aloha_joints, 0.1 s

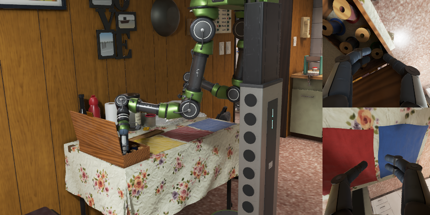R joints -2 2 107 23 -105 103, 467 -209 118, -2 -31 -95, -7 -95 31, 39, tips 0 -29 145, 12 27 147, -12 27 147. L joints 31 4 96 -41 -107 -85, 381 484 81, 0 1 -100, -72 70 0, 28, tips 0 24 145, 12 -20 147, -12 -21 147. Torso joints 674. Base. Camera -782 1545 647, 64 -74 -22, -76 -65 -3
[0.546, 0.075, 1.667, -0.711, -1.862, -1.484, 0.22, 0.000, 0.024, 0.145, 0.012, -0.020, 0.147, -0.012, -0.021, 0.147, -0.032, 0.028, 1.863, 0.397, -1.829, 1.789, 0.31, 0.000, -0.029, 0.145, 0.012, 0.027, 0.147, -0.012, 0.027, 0.147, 0.674, 0.000, 0.000, 0.000]

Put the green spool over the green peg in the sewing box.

[0.544, 0.074, 1.690, -0.716, -1.869, -1.511, 0.24, 0.000, 0.025, 0.145, 0.012, -0.020, 0.147, -0.012, -0.022, 0.147, -0.034, 0.025, 1.866, 0.397, -1.827, 1.790, 0.33, 0.000, -0.031, 0.145, 0.012, 0.029, 0.147, -0.012, 0.029, 0.147, 0.674, 0.000, 0.000, 0.000]
